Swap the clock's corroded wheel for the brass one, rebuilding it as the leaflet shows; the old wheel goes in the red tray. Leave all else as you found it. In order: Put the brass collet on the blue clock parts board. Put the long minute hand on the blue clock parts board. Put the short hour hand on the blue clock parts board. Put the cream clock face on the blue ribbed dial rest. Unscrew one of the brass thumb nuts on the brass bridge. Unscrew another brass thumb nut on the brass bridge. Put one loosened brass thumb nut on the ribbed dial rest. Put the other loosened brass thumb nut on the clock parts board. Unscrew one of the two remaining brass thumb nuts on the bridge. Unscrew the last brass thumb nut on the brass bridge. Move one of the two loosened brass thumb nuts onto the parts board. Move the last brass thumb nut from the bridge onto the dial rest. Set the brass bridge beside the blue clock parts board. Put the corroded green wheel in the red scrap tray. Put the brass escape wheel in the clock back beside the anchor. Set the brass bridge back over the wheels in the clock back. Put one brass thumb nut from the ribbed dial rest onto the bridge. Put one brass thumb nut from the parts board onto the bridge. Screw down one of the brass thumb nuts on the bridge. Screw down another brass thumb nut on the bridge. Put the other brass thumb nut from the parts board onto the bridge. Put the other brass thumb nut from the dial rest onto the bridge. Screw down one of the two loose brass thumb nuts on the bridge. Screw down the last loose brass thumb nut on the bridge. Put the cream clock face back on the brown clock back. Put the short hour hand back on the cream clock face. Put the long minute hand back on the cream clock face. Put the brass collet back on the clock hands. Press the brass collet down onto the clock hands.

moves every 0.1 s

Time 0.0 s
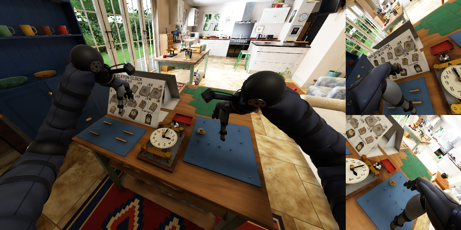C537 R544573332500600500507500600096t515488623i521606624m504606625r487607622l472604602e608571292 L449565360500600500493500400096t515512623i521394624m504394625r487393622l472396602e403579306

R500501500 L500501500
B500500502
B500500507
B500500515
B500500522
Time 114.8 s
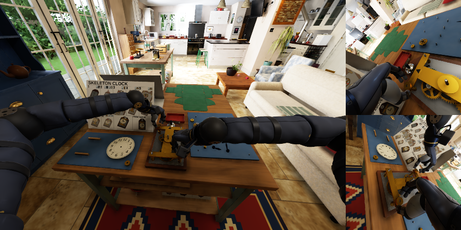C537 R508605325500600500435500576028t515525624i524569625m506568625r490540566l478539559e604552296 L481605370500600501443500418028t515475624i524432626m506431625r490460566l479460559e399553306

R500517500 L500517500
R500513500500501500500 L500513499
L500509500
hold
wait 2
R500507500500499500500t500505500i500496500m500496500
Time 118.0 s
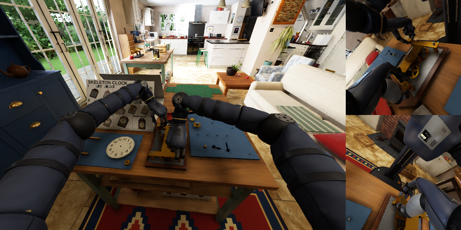C537 R508607325500600500484500401016t517531624i524563625m506562625r490543556l478542551e574561310 L481607371500600500413500550023t515473624i523436626m506434625r490460566l479460559e425564317

R500507500500503500500t500498500i500502500m500502500 L499508500500497500500t500496500i500504499m500505500
R500507500500506500500t500497500i499503500m500503500 L499507500500494500500t500499500i500502500m500501500
R500507500500514499500i500503500m500503500 L499507500500485500500t501495499i499504499m500502499r500500498l500500499
R500507500500525499500t500498500i500502500 L499507500500474500500t501491497i499506498m500503498r500500497l500500497
R500507500500538500500m500502500r500498503l501498502e533501490 L499508500500461500500t501488496i499508497m500505497r500500497
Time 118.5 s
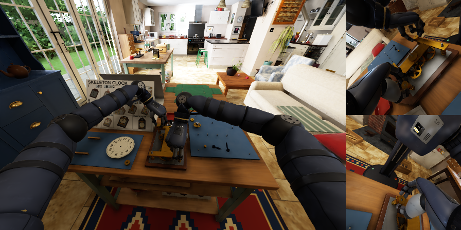C537 R508607325500600500463500407024t517527624i524567625m506566625r490543556l478542551e579561309 L481607371499600500404499529017t515470624i524437626m506437625r490460565l479460558e417565315

R501507499501548500500t499498500i500501500m500502500r500499503l501497503e543497485 L500507501500451500500t502486496i498509497m500506497r500500497l501500498e454490480
R501507499501548500500r500498506l501498506e542495483 L500506500501451499500t502485496i498510497m500507498r500500497l501500498e460472482
R501507499500543501500r500499504l500499504e535495483 L500506500501456499500r500500497l500500498e473462485
R501507500500539501500t499499500e530493484 L500507500500460499500t502485495r500500497l500500498e484467489
R501507501500537501500r500500502l500500502e526489485 L500507500500462499500r500500497l500500498e493472493
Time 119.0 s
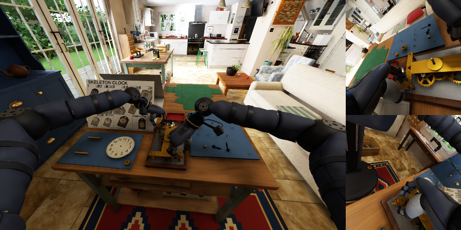C537 R508607325501600500410501456027t516526624i524568625m506568625r490541562l479539556e598559301 L481607371499600500410499456016t515469624i524438625m506438625r490460561l479460555e401552307

R500507500500536501500e521482486 L500507500501463499500l500499498
R500507499500536500500r500500502e517475487 L500507500500463499500
R500507499500536500500r500500502l500500502e511474489 L500507500500463500500r500499498l500499498e511480503
R500507500500535500500m500501500e506476492 L500507500500463500500e514485505
R500507500500534501500r500500502e500475495 L501507500500464500500t502489497i498508498m500504498l500499499e519490508
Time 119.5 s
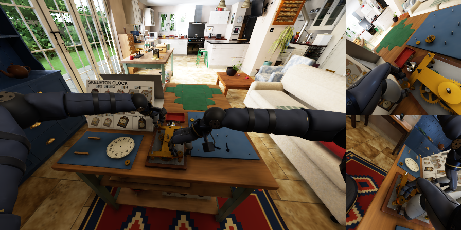C537 R508607325500600500402500521028t515525624i524568625m506568625r490541565l478539559e606547295 L481607371500600500457500410016t515469623i524438625m506438625r490460557l478459552e404542307

R500507499500534500500r500499501e495477498 L501507500500464500500t502491497i498507498m500503498r499498499e521493509
R499507499500536500500 L500507500500463500500t502489497i498508498m500504498e526494511
R499507500500539500500 L500507500500461500500t503487496i498509497m500505498e530495512
R500507501500540500500 L501507500500459500500r500499500e535497513
R499507500500545500500 L501507500500454500500t502490497i499507497m500503498e540500513
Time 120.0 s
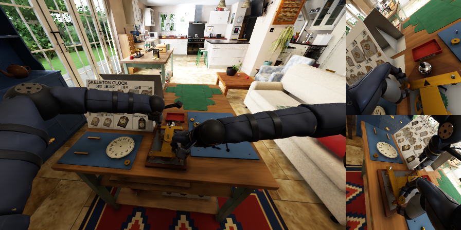C537 R508607325500600499442501581028t515525624i524568625m506569625r490540566l478539560e601540297 L481607371500600501532501405016t515470624i524438625m506438624r490458556l478458551e418539313

R499507500500552500500 L500507500500448500500t502488496i499508497m500504498e548504514
R499507500501553499500 L501507500500446500500t503485496i498509497m500505498e546508511
R499507501500550499500 L501506500499450500500t503484495e543512509
R499507500500535499500 L501506500499465500500e530509505
R500507499500516499500 L501507500500484500500
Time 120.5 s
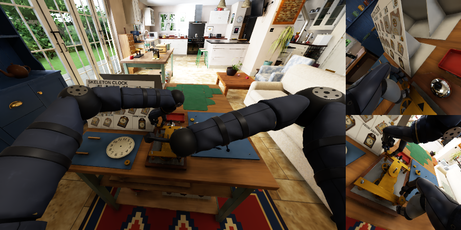C537 R508607325499600500522500597028t515525624i524568625m506569625r490540566l478539560e580539306 L481607370500600500593500462016t515469623i524438625m506438624r490457556l478458551e439543318

R500508499
hold
Lt502491498i499507498m500503499
Rt500504500i500496500m500496500 Lt501496499i499503499m500502499
R501507500 Lt500500499i500499500m500500499
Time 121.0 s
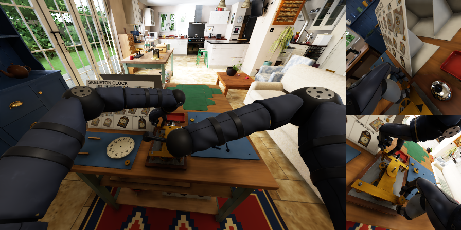C537 R507607325500600500526500597027t515526624i524567625m506568625r490540566l478539560e579539306 L481607371500600501594501466017t515470624i524438625m506437624r490457556l478458551e440543318

R501507500500498500500i500496500m500496500 L500507500500502500500t500501500i500498500m500499500
R500507500500496500500t500503500i500496500m500496500 L500507500500505500500t500502500i500498500m500497500
R500507500500488500500t500503500i500496500 L500507500500512500500t500503500i500497500m500497500
R500507500500478500500t500499500i499500500m500501500 L500507500500522500500m500497500
R501508499499465500500t500507498i499498499m500498499r500500499l501500499 L500507500500536500500t500501500i500498500
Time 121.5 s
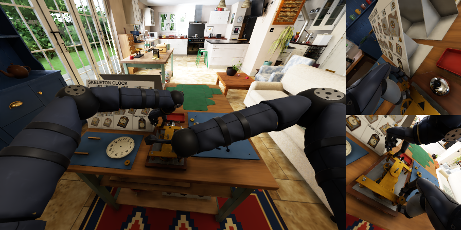C537 R508607325500600500508500600019t516529624i524562625m506564625r490540566l478539560e584539305 L481607371500600501586501449024t515473623i524434625m506434624r490457556l478458551e435542317

R501508499499451500500t501514496i499495498m500495498r500500497l501500497 L499507500499550500500t500501501i500498500m500498501r500502504l500500503e456489489
R500507500500448500500t501517495i499492498m500492497e545504478 L499507499499553500500t500501501r500501504l500501504e454491487
R500506500501452501500i499492498r500500497l501500497e533496480 L500507499500548500500t500501501r500501507l501502506e459498487
R501507500500457501500t499516495i499491497m500492497r500500497e522492484 L500507500500544500500r500501505e462500486
R501507501499461501500r500500497l501501498 L499508500500540499500t500501500r500501504l500500502
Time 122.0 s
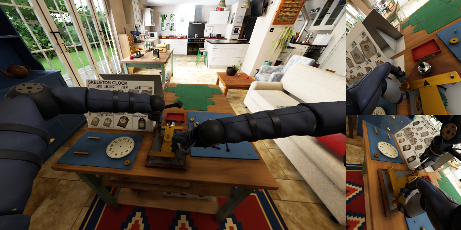C537 R508607324501600500435501576016t517532624i524562625m506563625r490540562l479539556e602539295 L481607371499600500524500403027t515474624i524432625m506432625r490459562l479460556e414539312

R500506501500464501500r500500497l500500498 L499507499500536499500r500500502l500500502
R500506501500466501500i498492498r500500497l500500498 L499507500500534500500r500500502e478500489
R500506501500467501500e502512502 L500508501500534500500e483500491
R500506501499467501500m500492497r500501498l500501498e499519506 L500507501500534499500l500501501e486505493
R500507501499466500500e495525509 L499507500500534499500
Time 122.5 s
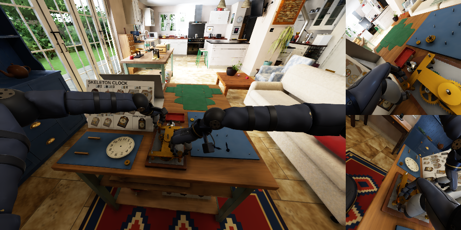C537 R508607325501600500402500522016t516531624i523562625m506563625r491540558l479539553e604543295 L481607371499600500458500409028t515475624i524432625m506432625r490460566l478460559e403541307

R499507501500466500500e491526511 L499507501500535500500
R499507501500465501500r499501499l500501499e486522513 L500508501500536500500e493528501
R499506501499464501500e480517514 L500507501500536500500e497542505
R499506501499464500500e476514515 L498509500500537500500e503546507
R499507501499461499500t499516495r500502499l500501500e470511517 L499508501500540500500e515544510
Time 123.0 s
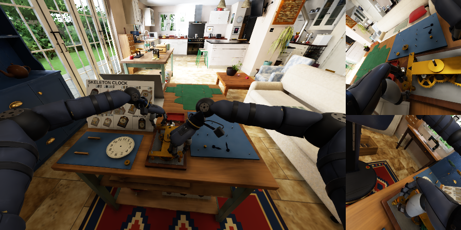C537 R508607325500600500411500454016t517531624i523562625m506563625r490541557l478541551e596554302 L481606371500600501409500459028t514475624i524432625m506432625r490460566l478461560e401556308

R499507501500454500500e461508519 L500508501500547500500e532541516
R499507501499449500500e455505519 L500508500500552500500e545525521
R499506501499450500500e454503516 L500509500500551500500e550505520
R498506500499457499500e459502512 L501507500500544501500
R499506500500474499500e476500506 L501506500500526501500
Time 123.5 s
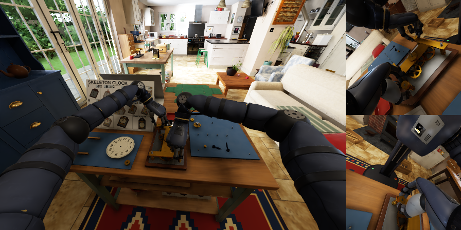C537 R508607325500600500469500405016t517532624i523562625m506563625r490543556l478542551e576557310 L481607371501600500407501536028t514475624i524432625m506432625r490460566l478461560e422566316

Re490497502
hold
hold
Rt498515495
Rt498514495 Lt501499500i500501500m500501500
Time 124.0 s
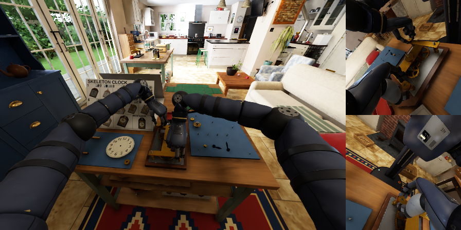C537 R508606325500600500484500401016t516532624i523562625m506563625r490543556l478542551e574555310 L481606371500600500413500549028t514475624i524432625m506432625r490460566l478461560e425565317

Rt499507498i500496499m500496499 Lt501495500i500505500m500505500
Rt501500500i500501500m500501500 Lt500495500i500505500
R499507500500502500500t500499500i500502500m500502500 L500507500500499500500t500495500i500506500m500505500
R499507500500505500500t500498500i499503500m500503500 L500507500500496500500t500496500m500504500
R499507499500512500500t499496500i500503500m500503500 L499507500500488500500t500496499i499502499m500502499
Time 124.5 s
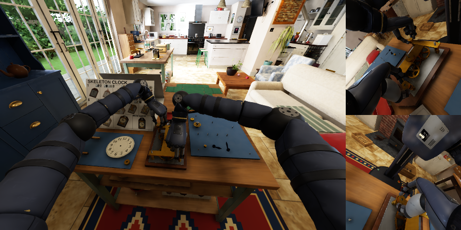C537 R508606325500600500480500402021t517530624i524565626m506566625r490543556l478542551e574555310 L481606371500600500412500547019t515471625i524437626m506437626r490460566l478461560e425565317

R500507499500521500500i500503500m500503500 L499507500500478500500t501489497i499505498m500504498r500500497l501499498
R501507500500533500500i500503500m500501500r500500501l500500501 L499507500501466500500t502483494i498508497m500507496
R501507500500544500500t499499500m500501500r500498504l501498503e539497487 L500507500501455500500t502483494i498509497m499508496r500500497l501500497e455500482
R501507499500549501500t499499500r500499503l501497504e543493482 L500507500500450500500t502483495i498511497m499509497r500500497l501500498e459495481
R501507499500546501500t499499500r500498506l500499504e539491482 L501506500500453499500r500500497l500500498e468491484
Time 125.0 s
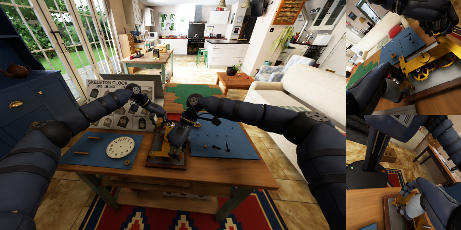C537 R508607325501600500425501433027t516526624i523569626m506569625r490541559l479540554e591555305 L481607371499600500401499483015t515469624i524437625m506439624r490460562l479460557e406567310

R501508499500543500500l500500503e533489482 L501506500501456499500r500500497l500500498
R500507500500541500500t500499500r500500504l500500503e527485483 L500507500500458499500t503482494m500507497r500500497l500500498
R500507500501540501500r500500502e521475484 L500507499500459499500e492493497
R500507500501540501500r500500502l500500502e514467485 L500507500500459500500i498509497r500499497l500499498e500497500
R500507499500538501500r500500502e505463488 L501507500500460500500e505497505
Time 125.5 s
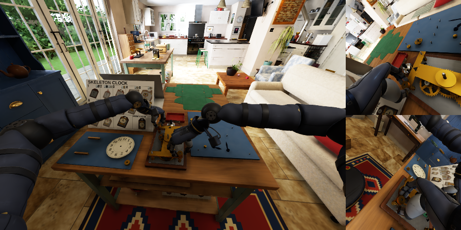C537 R508607325501600500400501496028t515525624i523569626m506569625r490540564l478540558e603544296 L481607371500600500435500424015t514469624i524438625m506439625r490460559l479460554e399562306

R500507499500534501500e497464491 L501507500500464500500
R500506499500531500500l501499501e493469494 L501507500500468500500r499499499l500499498
R500507499499530500500e496487498 L501507500500469500500
R500508499499532500500e501510503 L501507500500467500500
R500508500500536500500e499526509 L501507500500463500500r500498499
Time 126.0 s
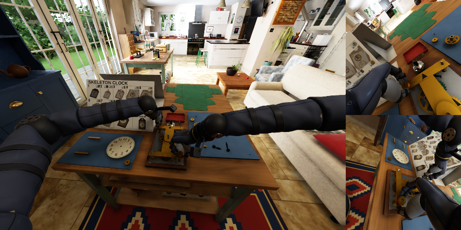C537 R508607324500600499419501559029t515525624i523569626m506569625r490540566l479539560e602535294 L481607371501600501499501400015t514469624i524438625m506439625r490458556l478458551e407561311

R500506501501540500500e489520513 L501507501499459501500
R500506501501545500500e476504516 L501507501499454501500
R499507501500552499500e461496521 L501507501500447500500e548500515
R499508501500554499500e452496523 L501507500500445500500e551488513
R499507501501550499500e451498520 L501507500499449501500e549477510
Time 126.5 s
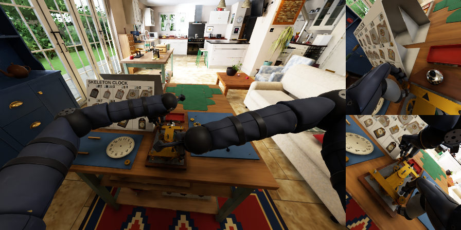C537 R508607325500600499491501600029t515525624i523569626m506569625r490540566l479539560e589539303 L481607371501600501576500434015t513469624i524439625m506439625r490457556l478458551e427559318

R500507500501538499500e461499514 L501507500499461501500e539478505
R500507500500520499500 L501506500499479501500e522490502
R500508500 L500506500499493500500e508497501
Lt506482494e501500500
hold
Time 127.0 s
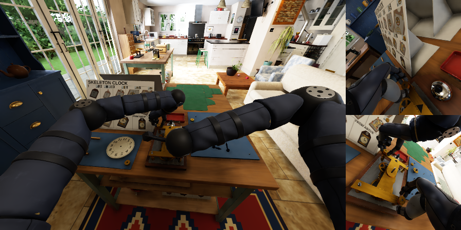C537 R507607325500600500526500597029t515525624i523569626m506569625r490540566l479539560e579539306 L481607371500600501594501465015t513469624i524438625m506439625r490457556l478458551e437554319

Rt500504500i500494500m500495500 Lt503490497i499505498m500504498
L501507501499501500500t499499500i500501500m500501500e502495500
R501507500500498500500t500504500i500494500m500495500 L501507501499502500500t499501500i500499500m500499500e502493500
R501508500500496500500t500503500i500496500m500495500 L501507500499504500500t500502500i500497500m500497500e498494499
R501508500499490500500t500503501i500498500m500500499 L500507500499510500500t501503500i500496500m500496500
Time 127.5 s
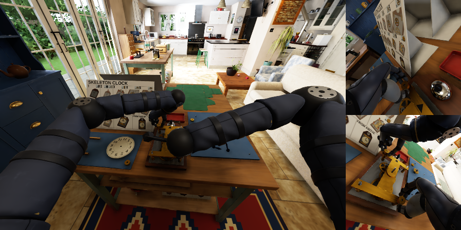C537 R508607325500600500523500597019t515529624i524563626m507564626r490540566l479539560e579539306 L481607371500600501593501463019t513471624i524436625m505436625r490457556l478458551e437552319

R500508500499480500500t500502499i500497499m500498499 L500507500499520500500t501504500i500495500m500495500r500501502l500501501
R500507499500468500500t500509497i499494498m500495498r500500498l500501498e531500489 L500507499499533500500m501496500r500502504l500501504
R501507499500454500500t500516494i499491497m499492497r500500497l501500497e543502482 L500507499500547500500t501502500r500503505l500501503
R501507499500447501500t500518494i498491497m499492497r500500497l501500497e545505478 L500507499500553500500r500501505l501501505
R501507500500450501500i498490497m499492497r500500497l501500497e537500479 L499507498500550500500r500500504
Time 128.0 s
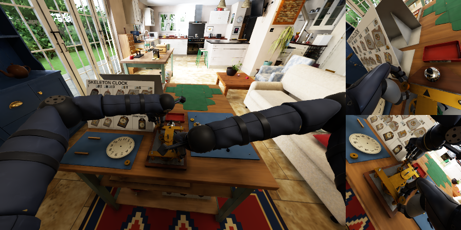C537 R508607324501600499469501595016t516531624i524561626m506563625r490540564l479539557e596540299 L481607371500600501558501418028t514475624i524432625m506431625r490459560l478460554e420549316

R501507500500456501500m500491497r500500497e524494483 L499507499500545500500t501500500r500499503l500500503
R501507500500460501500r500500497l500500498 L499507500500540500500r500500502l500500502
R501507501500464501500r500500497l500500498 L500507501500536500500r500500502
R501506501500467501500 L500507500499534500500
R501506501500468501500m500492497r500501497l500501498e506524502 L500508500499533499500r500501501l501500501e482503490
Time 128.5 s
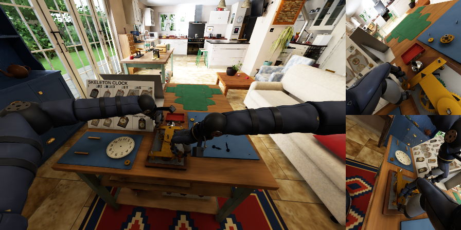C537 R508607324501600500409501542016t516531624i523561626m506562625r491540559l479539554e604539294 L481606371499600500478500402029t515475624i524432625m506431625r490459565l478460559e404551309

R500507501500466501500e504534506 L499508501500534499500r500501501e485503490
R501507502499464500500 L499507501500536499500
R500507501499462500500t499517495r499501499l500501499 L499507500499537500500
R500507501499462500500 L499508501500538500500
R500507501500462501500 L500508501500539500500
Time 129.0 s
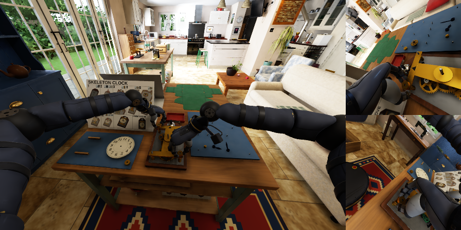C537 R508607325501600500402501478016t516531624i523561626m506562625r490542557l478541552e601554299 L481606371499600500423500436029t515475624i524432625m506431625r490460566l479460559e400554307

R500507502500461501500r500501499l500501499e474511516 L501507501500540500500e511529507
R499507502500457500500e466507518 L501507501500543500500e523540512
R499507502500451499500e458506520 L499509500499549500500e535531516
R499507501499449500500e454504518 L499509500499553500500e546511520
R499507501499451500500e455500515 L500508501500551500500e552497520
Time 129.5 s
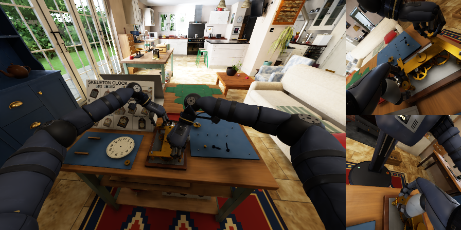C537 R508607325500600500449500414016t516531624i524561626m507562625r490542556l478542551e584558307 L481607371500600500401500515029t515475624i524432625m506431625r490460566l479460559e414568313

R499506501500460500500e463499511 L501507500501541501500e547492516
R498506501500478499500 L500506500500522501500
R498507500500493499500 L499506500500507501500
hold
hold
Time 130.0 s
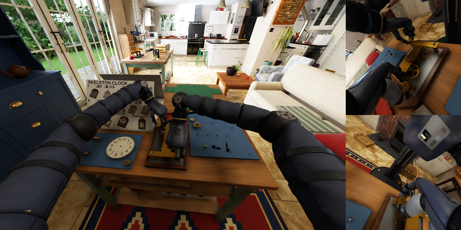C537 R508607325500600500484500401016t516531624i524561626m507563625r490542556l478542551e574558310 L481607371500600500414500551029t515475624i524432625m506431625r490460566l479460559e426566318

hold
hold
L499508501
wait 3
Rt499510497i499494498m500495498 L499507500500499500500t500496500i500505500m500505500
R498507500500501500500t500502500i500499500m500499500 L499507500500498500500
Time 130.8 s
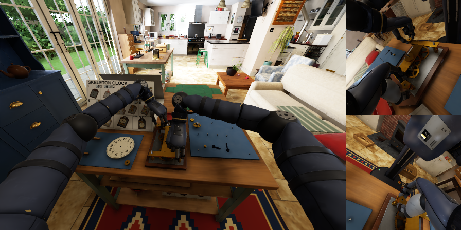C537 R508607325500600500484500401016t516531624i524561626m507563625r490542556l478542551e574558310 L480607371500600500413500550024t515473624i524434626m506434625r490460566l479460559e426566318

R498507500500503500500t500499500i500501500m500501500 L499507500500497500500t500496500i499506500m500505500
R499507500500507500500t500498500i500502500m500502500 L500507500500494500500t500496500i499501500m500505500
R499507500500516500500t500497500i499503500m500503500 L500508500500484500500m500500499
R499507500500526500500t499495500i499507500m500505500r500499502l500499501e523500495 L499508500500473500500t500500499i500503499m500501499
R500507500500538500500m500504500r500497503e533499490 L499508500500461500500t501494498i499508498m500503499r500500499l500500499
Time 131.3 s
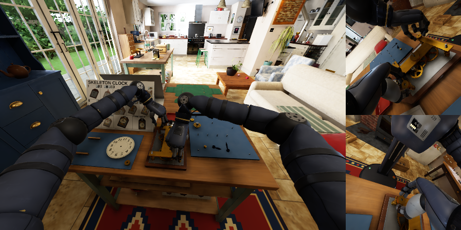C537 R508607325501600500455500411027t516526624i523568626m507568626r490542557l478541551e579559309 L481607371499600500402499521019t515470624i524435626m506436625r490460566l479460559e418568315

R501507500500547500500t499498500i500503499r500499506l501498505e541498485 L499507500501452500500t501487496i499511497m500507498r500500497l500500497
R502507499500548500500i501500499r500499504l501499503e542494482 L500507499501451499500t502483495i498511497m499509497
R501507499500544501500r500500503l501499506e537492482 L500507499501454499500r500500497l501500497e470491485
R500506500501542501500r500500502e531489483 L500506499500457499500i498510497r500500497e479485489
R500507500501541500500r500500502l500499504e526482483 L500507499500458499500r500500497l501499498e487487492
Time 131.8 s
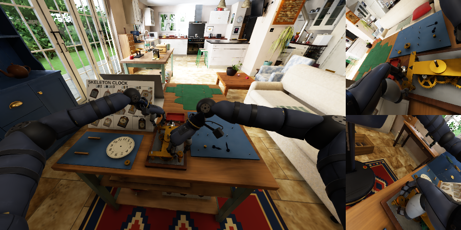C537 R508607325501600500406501466029t515524624i524569625m507569626r490540563l479539558e599555300 L480607371499600500415499447015t514469624i524437626m505439625r490460562l479460555e400564307

R500507499500541500500r500500502e520474484 L501507500500458499500r500500497l500500498e497494497
R500507499500541501500r500500502e513467486 L501507500500458500500t504483495r500500497l500500498e504497503
R500507500500538501500r500500502e506479491 L501506500500461500500e509497506
R501507499500534500500e500470492 L502506500500464500500r500499498l500499498e513497508
R501507499500533500500e497478496 L502507501500466500500e517497510
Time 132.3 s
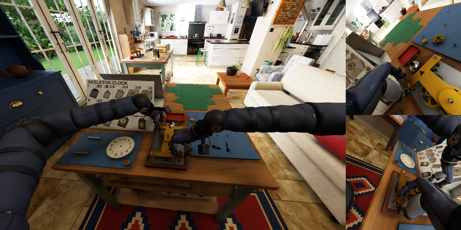C537 R508606325501600500408501540029t515525624i524569625m507569626r490540566l479539560e604540294 L480606371500600500477500403015t513469624i524438625m505440625r490460558l479459552e402562308

R500507499500534500500e500502501 L502507500500466500500
R500508500500538500500e496514507 L502507501500462501500r499499499l500499499
R501507502501541500500 L502507501500458501500
R499506501501545500500 L502507501500453500500
R498507501500551500500 L501507501500447500500r500498499e548498516
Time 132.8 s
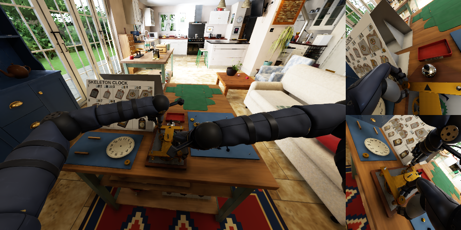C537 R508606325500600499460500592029t515525624i524569625m507569626r490540566l479539560e599542298 L481606371501600501551500414015t513469624i524438625m505440625r490459557l478458551e417562315

R499508501500554499500 L502507501499445500500e551487515
R500508501500551499500 L502507501499448501500
R500507500500540499500e459497515 L501507501499459501500e542477505
R500508500500522499500 L500507501499478501500t507482494e523476502
L500506501500492501500e509488500
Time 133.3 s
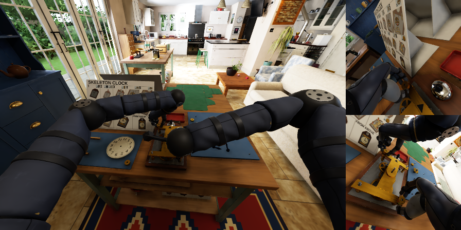C537 R508607325500600500526500596029t515525624i524569625m507569626r490540566l479539560e580541307 L481607371500600501594501465015t513469624i524438625m505439625r490457556l478458551e437554320

R500508500 Le502501500
hold
hold
Rt500505500i500496500m500494500 Lt504489497i499506498m500504498e502497500
R500508501500499500500 L500507502499501500500t501498500i500501500m500501500
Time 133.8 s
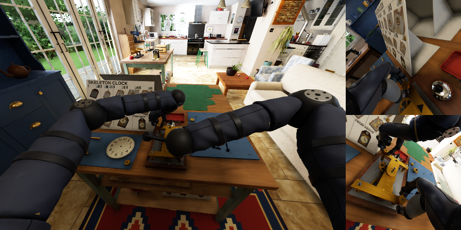C537 R508607325500600500526500597024t515527624i524567625m507566626r490540566l479539560e579541307 L481607371499600501594501466016t513470624i524438625m505439625r490457556l478458551e437554320

R500507501500497500500t500505500i500496500m500494500 L500507502499504499500t500501500i500499500m500499500e497493499
R500507501500493500500t500504500i500496500m500499499 L500507501500507499500t500502500i500497500m500497500
R500508500500484500500t499499500i500496500 L500507500499516500500t501503500i500496500m500496500
R500508500500474500500t500504499i499499500m499496499 L501507499499527501500t502503500i500494500m500495500r500501501l500501501
R501507500499459500500t500511497i499497499m499493498r500501498l500501498e539501484 L500507500499542500500t502503500m501496500r500501502
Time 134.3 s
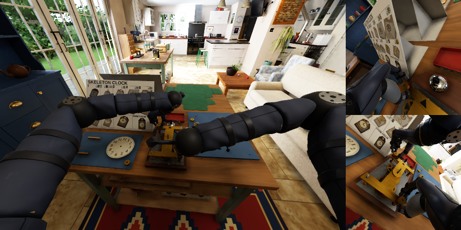C537 R507607325500600500496500600019t516529625i524563625m506563625r490540566l479539560e585541305 L481606371500600500578501438026t513474624i524432626m505433625r490458557l478459551e432551318

R501507500499448500500t501519494i499494498m499491497r500500497l501500497e547502478 L500507499499553500500t502501500m501497500r500502506l501502505
R501507500500449501500t500519494i499493498m500491497r500500497l501501497e542503478 L499507499500552500500r500501504l501501504
R501507500501454501500t499519494i499492498m500491497r500500497l501501497e530496481 L499507499500546500500
R501507501500458501500t499518494i499492497r500500497 L500508500500542500500r500500502l501501503
R501507501499462501500m500490496r500500497l500500498 L500508500500539499500
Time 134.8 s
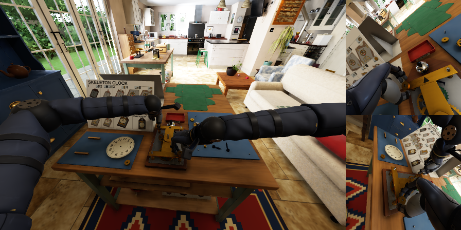C537 R508607325501600500421501562016t517531624i524562625m506562625r490540561l479540555e603540295 L481607371499600501502501400029t514475624i524431626m506431625r490459562l479461557e410550312

R501506501500465501500r500500497l500500498 L499507500500536499500r500500502e474502487
R500506501500466501500 L499507500499535500500r500500502l500500502
R500507502500465501500t498518494r500501498l500501498e500515504 L500507500499535500500r500500502
R500507502499463501500e495521508 L500508501500537499500r500500502
R500506502499463500500 L499508501500538499500
